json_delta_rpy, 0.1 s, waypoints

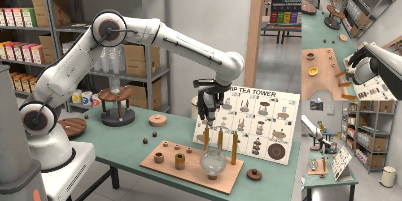R 401 -523 202, 0 -1 -100, 92 40 0, 32, tips 22 40 177, 34 93 178, 9 93 178, -14 57 94, -30 55 85. Camera -640 -561 731, 89 24 -39, 23 -97 -5

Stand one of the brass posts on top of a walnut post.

{"arm": {"position": {"x": 0.5, "y": 0.7, "z": -26.9}, "rotation": {"roll": 0.0, "pitch": -0.2, "yaw": -0.1}, "grip": 0.16, "thumb": {"thumb_x": 0.0, "thumb_y": 6.0, "thumb_z": 0.0}, "index": {"index_x": 0.0, "index_y": -5.0, "index_z": 0.0}, "middle": {"middle_x": 0.0, "middle_y": -6.0, "middle_z": 0.0}, "ring": {"ring_x": -0.2, "ring_y": 0.1, "ring_z": 0.0}, "little": {"little_x": -0.4, "little_y": -0.1, "little_z": 0.1}}}
